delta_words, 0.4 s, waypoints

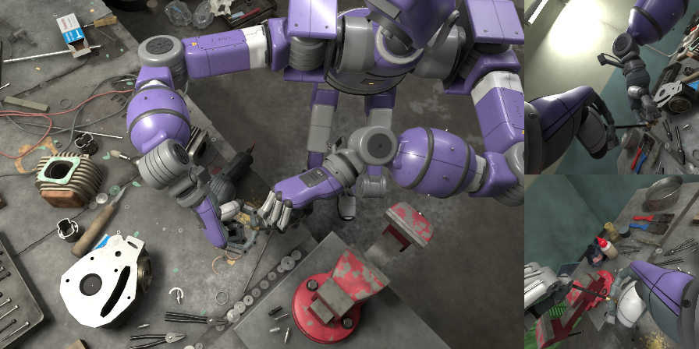R 4 805 273, 87 48 14, -14 51 -85, 0, tips 19 35 107, 21 55 107, 7 45 62, -10 43 56. L 33 734 246, -36 71 -60, 81 56 17, 0, tips 17 -37 106, 19 -52 108, 6 -45 63, -10 -43 57. Camera 1030, 1 90 44, 100 -1 0

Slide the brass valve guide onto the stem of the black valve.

R right 4 up 1 near 2 tipnear 7 tipright 10t501507497i500492495m500500500r500500500 L right 0 open 1t500495497i501504497m500501500r500500500
